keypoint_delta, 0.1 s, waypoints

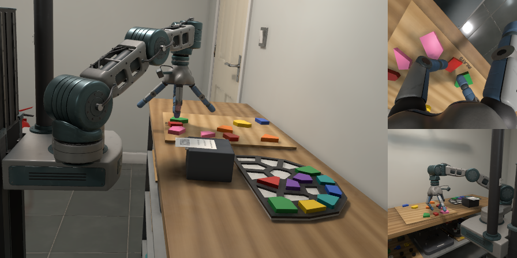R -35 291 1294, 0 100 -1, -12 1 99, 36, tips 0 -27 158, 124 0 138, 0 27 158, -124 0 138. Base. Camera 359, 2 26 97, 100 -9 0

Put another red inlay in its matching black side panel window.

R500516501499501506501499498i500500500m500500501r500500500 B500500499
